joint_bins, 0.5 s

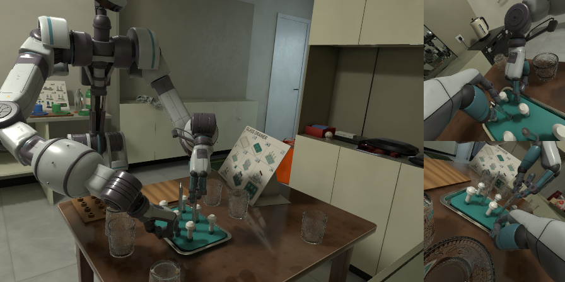R joints 70 23 -75 64 101 -59 -71, 721 7 23, -1 6 -100, -10 99 6, 0, tips 44 96 117, 40 136 150, 7 50 80. L joints 36 23 -20 106 30 -80 4, 688 146 145, -1 0 -100, -91 41 1, 0, tips 10 -45 153, 35 -71 154, 9 -56 86. Torso joints 537. Base. Camera 1494 -330 572, -81 53 -24, 53 85 7

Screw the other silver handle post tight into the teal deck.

128 128 128 128 128 128 128 0 128 128 128 128 128 128 128 128 128 128 128 128 128 128 128 128 0 135 119 127 125 137 127 128 128 128 128 128 128 128
